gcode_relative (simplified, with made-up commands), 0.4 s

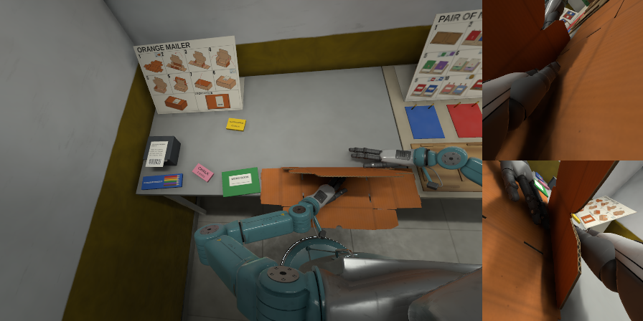R 469 -113 812, 10 31 -94, 30 90 33, 30, tips 56 103 75, 27 143 96, 5 153 102. L 358 62 776, 26 -20 -95, -71 62 -32, 30, tips 55 -104 74, 26 -143 97, 4 -154 101. Base. Camera 149 251 1648, 37 16 -91, 5 -99 -15

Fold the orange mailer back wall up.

T1 G91 G1 X40.0 Y0.1 Z5.5 A0.0 B0.0 C0.0 S31.5
T2 G91 G1 X0.0 Y0.0 Z0.0 A0.0 B0.0 C0.0 S14.7
T2 M100 (index) 0.6 0.9 0.6
T2 M100 (middle) 0.6 1.3 0.3
